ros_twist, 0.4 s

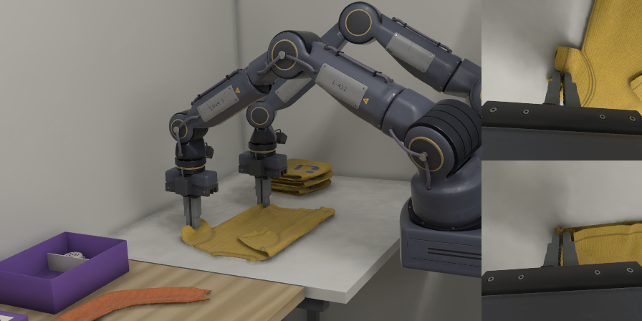R 583 -84 799, 3 0 -100, -100 -1 -3, 4. L 644 143 810, 3 0 -100, -100 -1 -3, 5. Base. Camera -308 1589 1362, 48 -85 -23, -87 -48 -5

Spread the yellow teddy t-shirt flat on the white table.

right_twist: {linear: {x: -0.020, y: -0.001, z: 0.023}, angular: {x: 0.01, y: -0.13, z: 0.01}}
right_gripper: {position: 0.000}
left_twist: {linear: {x: -0.037, y: -0.001, z: 0.052}, angular: {x: 0.01, y: -0.12, z: 0.00}}
left_gripper: {position: 0.006}
cmd_vel: {linear: {x: 0.000, y: 0.000}, angular: {z: 0.000}}
